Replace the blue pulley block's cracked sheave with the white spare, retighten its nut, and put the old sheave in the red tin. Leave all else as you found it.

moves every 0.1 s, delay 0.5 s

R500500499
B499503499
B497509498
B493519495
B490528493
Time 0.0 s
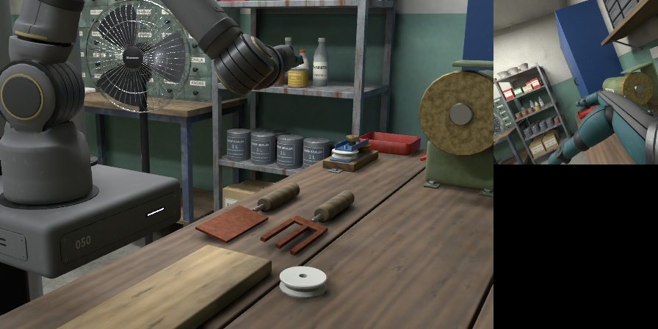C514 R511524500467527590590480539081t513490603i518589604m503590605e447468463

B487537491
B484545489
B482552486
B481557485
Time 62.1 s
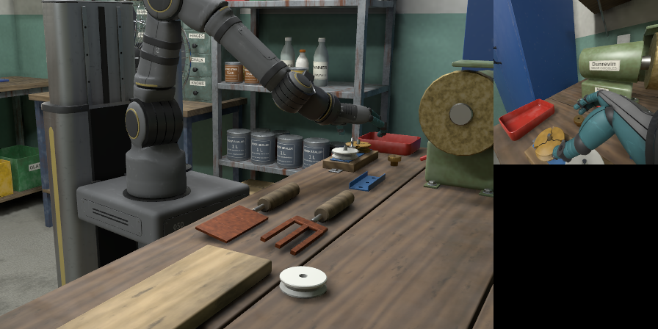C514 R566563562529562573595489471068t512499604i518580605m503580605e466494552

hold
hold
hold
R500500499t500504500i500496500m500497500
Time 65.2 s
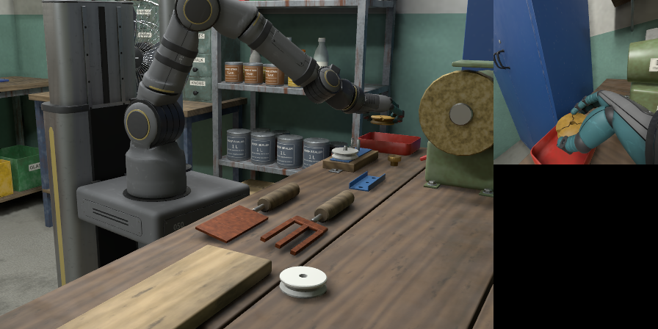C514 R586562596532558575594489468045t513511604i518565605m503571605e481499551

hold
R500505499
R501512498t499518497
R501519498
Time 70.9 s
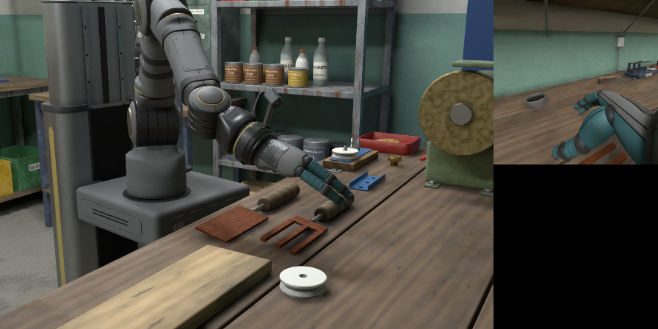C514 R534563445578562512521491403068t513499604i518580605m504580605e465502528

R489522469
R494525483499504500500
R498518493
R500509498
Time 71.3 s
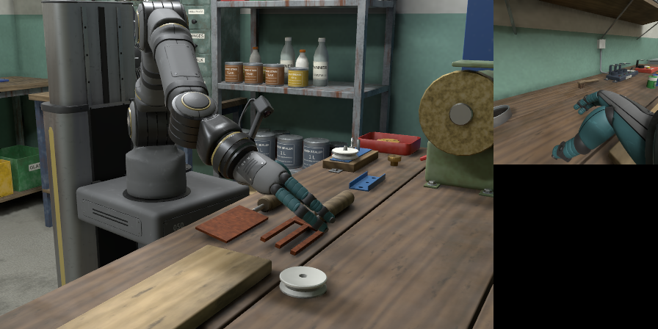C514 R526563423578563500508491401068t513499604i518580605m504580605e466509518

hold
hold
hold
hold
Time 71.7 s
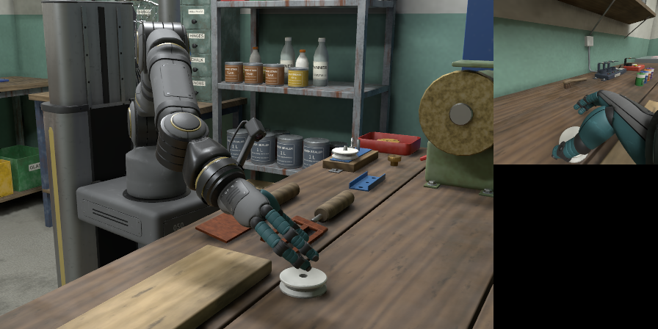C514 R522570410578563494499491400068t513499604i518580605m504580605e467517510

hold
hold
R501500501
hold
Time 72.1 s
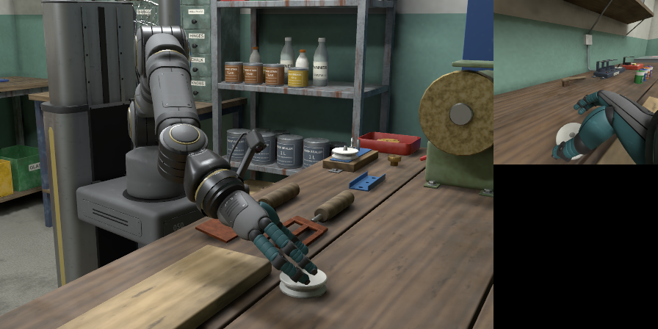C514 R522572410577563493499490400068t513499604i518580605m504580605e467518510

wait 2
R500506500
R500512500
R500516500
R499516500
R499512500
R500506500
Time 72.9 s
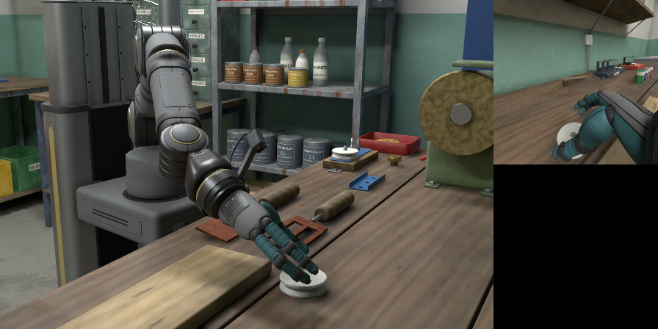C514 R522572410577563493499490400068t513499604i518580605m504580605e467518510

hold
hold
Rt499503500i500497500m500497500
Rt499509500i500492500m500492500
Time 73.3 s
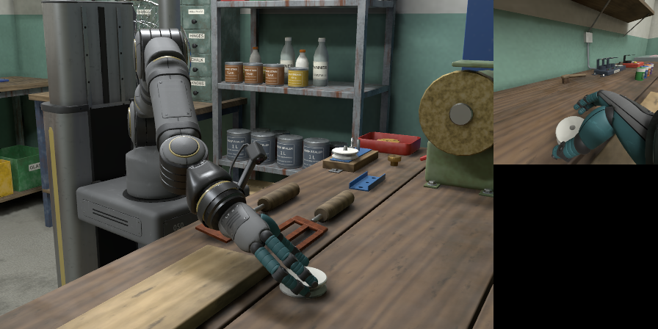C514 R522577410577563493499490400068t513499604i518580605m504580605e467520508

Rt499512500i500488500m500488500
Rt499512500i500488500m500488500
Rt500511500i500490500m500489500
Rt500506500i500498500m500500499
Rt501513499i500495499m500499499
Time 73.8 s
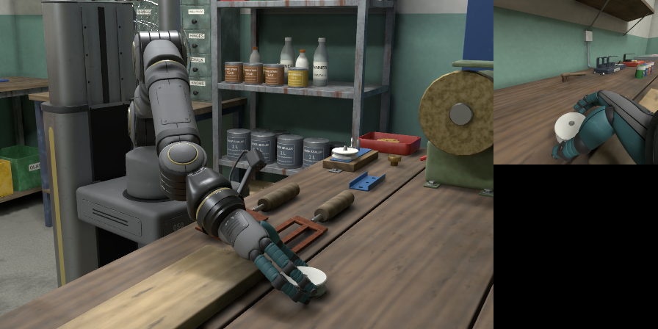C514 R522578410577563493499490400067t513499604i518579605m504579605e467521508

Rt501519498i499491499m500497499
Rm500495499
Rt501519498i499487499m500492499
hold
